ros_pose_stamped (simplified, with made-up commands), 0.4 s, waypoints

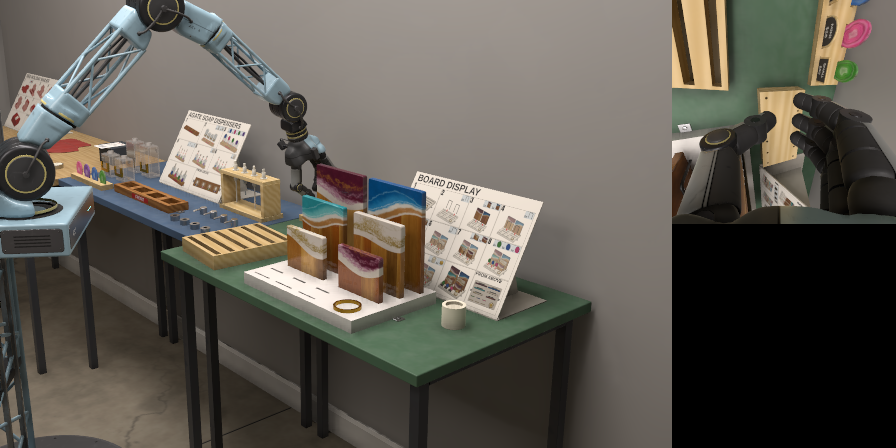R 783 352 180, 28 21 -94, 77 53 35, 20, tips 0 -23 176, 30 20 178, 0 21 178, -30 21 178. Base. Camera 595 -2060 812, 10 95 -29, 99 -10 0
pose: {position: {x: 0.7828, y: 0.3517, z: 0.1797}, orientation: {x: 0.459, y: 0.870, z: 0.163, w: 0.076}}
gripper: {position: 0.0205}
thumb: {thumb_x: 0.0000, thumb_y: -0.0226, thumb_z: 0.1757}
index: {index_x: 0.0303, index_y: 0.0204, index_z: 0.1780}
middle: {middle_x: 0.0000, middle_y: 0.0211, middle_z: 0.1783}
ring: {ring_x: -0.0303, ring_y: 0.0209, ring_z: 0.1779}
base: {forward: 0.0000, left: 0.0000, turn_left: 0.000}

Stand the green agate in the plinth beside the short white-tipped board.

pose: {position: {x: 0.8822, y: 0.4635, z: 0.1449}, orientation: {x: 0.454, y: 0.865, z: 0.189, w: 0.098}}
gripper: {position: 0.0206}
thumb: {thumb_x: 0.0000, thumb_y: -0.0231, thumb_z: 0.1765}
index: {index_x: 0.0303, index_y: 0.0208, index_z: 0.1787}
middle: {middle_x: 0.0000, middle_y: 0.0210, middle_z: 0.1784}
ring: {ring_x: -0.0303, ring_y: 0.0216, ring_z: 0.1779}
